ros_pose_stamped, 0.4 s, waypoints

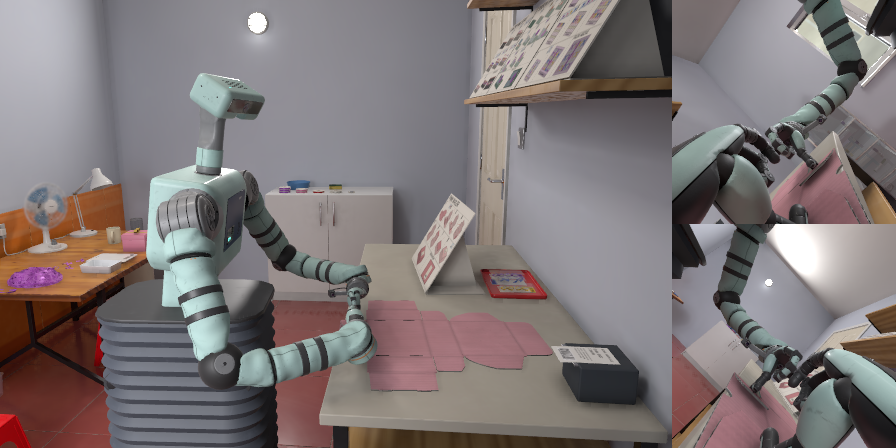R 408 -48 35, 2 71 -71, 2 71 71, 30, tips 13 10 91, 13 70 91, 5 36 62. L 407 30 35, 3 -71 -71, -3 71 -71, 31, tips 13 -10 91, 13 -70 91, 5 -37 63. Base. Camera 433 -1316 573, -5 98 -20, 100 5 -2
right_pose: {position: {x: 0.4082, y: -0.0475, z: 0.0346}, orientation: {x: 0.013, y: 0.924, z: 0.383, w: 0.004}}
right_gripper: {position: 0.0305}
right_thumb: {thumb_x: 0.0129, thumb_y: 0.0102, thumb_z: 0.0906}
right_index: {index_x: 0.0131, index_y: 0.0700, index_z: 0.0912}
right_middle: {middle_x: 0.0051, middle_y: 0.0365, middle_z: 0.0624}
left_pose: {position: {x: 0.4072, y: 0.0304, z: 0.0348}, orientation: {x: -0.020, y: 0.924, z: -0.382, w: 0.007}}
left_gripper: {position: 0.0307}
left_thumb: {thumb_x: 0.0128, thumb_y: -0.0100, thumb_z: 0.0907}
left_index: {index_x: 0.0131, index_y: -0.0700, index_z: 0.0912}
left_middle: {middle_x: 0.0051, middle_y: -0.0366, middle_z: 0.0625}
base: {forward: 0.0000, left: 0.0000, turn_left: 0.000}

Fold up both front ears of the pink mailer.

right_pose: {position: {x: 0.4100, y: -0.0620, z: 0.0639}, orientation: {x: 0.014, y: 0.931, z: 0.364, w: 0.003}}
right_gripper: {position: 0.0320}
right_thumb: {thumb_x: 0.0130, thumb_y: 0.0087, thumb_z: 0.0903}
right_middle: {middle_x: 0.0051, middle_y: 0.0365, middle_z: 0.0625}
left_pose: {position: {x: 0.4093, y: 0.0444, z: 0.0642}, orientation: {x: -0.020, y: 0.930, z: -0.367, w: 0.007}}
left_gripper: {position: 0.0328}
left_thumb: {thumb_x: 0.0131, thumb_y: -0.0073, thumb_z: 0.0907}
left_middle: {middle_x: 0.0051, middle_y: -0.0367, middle_z: 0.0626}
